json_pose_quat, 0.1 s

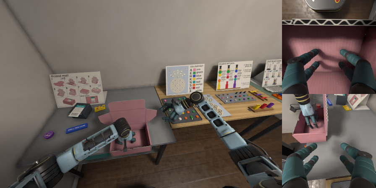R 495 -226 928, 10 74 -66, 99 -11 4, 57, tips 18 -37 131, 19 37 131, -19 37 131, -19 -37 131. L 422 40 800, 14 -1 -99, 1 100 -1, 51, tips 19 34 131, 19 -33 131, -19 -34 131, -19 34 131. Base. Camera 133 -15 1445, 75 -11 -65, -15 -99 0
{"right": {"position": [0.495, -0.226, 0.928], "rotation": [0.262, -0.672, -0.615, -0.318], "gripper": 0.057, "thumb": [0.018, -0.037, 0.131], "index": [0.019, 0.037, 0.131], "middle": [-0.019, 0.037, 0.131], "ring": [-0.019, -0.037, 0.131]}, "left": {"position": [0.422, 0.040, 0.800], "rotation": [0.070, 0.006, 0.997, -0.003], "gripper": 0.051, "thumb": [0.019, 0.034, 0.131], "index": [0.019, -0.033, 0.131], "middle": [-0.019, -0.034, 0.131], "ring": [-0.019, 0.034, 0.131]}, "base": [0.000, 0.000, 0.000]}

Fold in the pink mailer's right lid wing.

{"right": {"position": [0.550, -0.224, 0.928], "rotation": [0.272, -0.710, -0.544, -0.355], "thumb": [0.018, -0.036, 0.131]}, "left": {"position": [0.421, 0.043, 0.786], "rotation": [0.074, 0.004, 0.997, 0.001], "gripper": 0.050, "thumb": [0.020, 0.035, 0.132], "index": [0.019, -0.031, 0.133], "middle": [-0.019, -0.033, 0.131]}}
